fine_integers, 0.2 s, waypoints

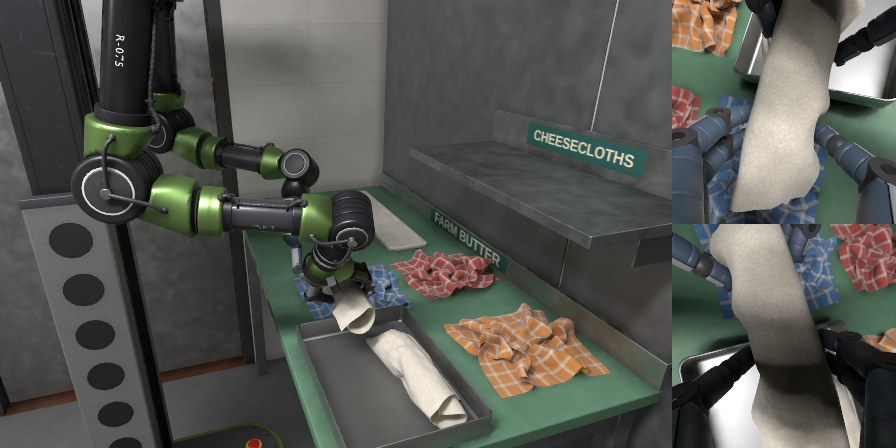R 336 -160 917, 42 45 -79, 91 -20 36, 50, tips 0 -31 144, 12 34 146, -12 37 147. L 336 -69 916, 42 -46 -79, -91 -20 -37, 48, tips 0 32 145, 12 -34 147, -12 -33 147. Base. Camera 79 -899 1393, 29 88 -39, 95 -31 -1
33629,-15984,91674,-21720,-19442,-9950,4955,0,-3146,14432,1152,3357,14647,-1151,3681,14693,33602,-6876,91585,21641,-19460,10028,4811,0,3156,14464,1152,-3421,14683,-1152,-3310,14654,0,0,0

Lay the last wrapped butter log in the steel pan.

33637,-15899,91702,-21832,-19339,-10008,3464,0,-1243,13923,1152,1801,14338,-1152,1929,14334,33596,-6831,91632,21721,-19312,10071,3370,0,1281,13991,1151,-1705,14332,-1152,-1614,14259,1,-866,1
